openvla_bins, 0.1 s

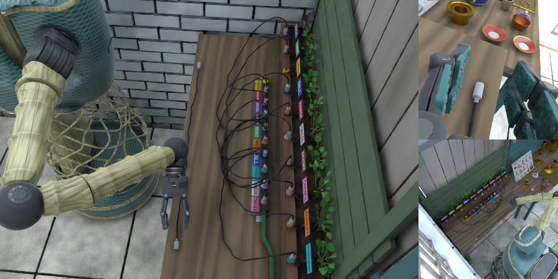R -105 262 1218, 1 99 -13, -100 1 -1, 50. Base. Camera 1246, 0 -57 -82

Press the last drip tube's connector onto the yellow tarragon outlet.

128 131 130 126 130 129 114 128 128 128
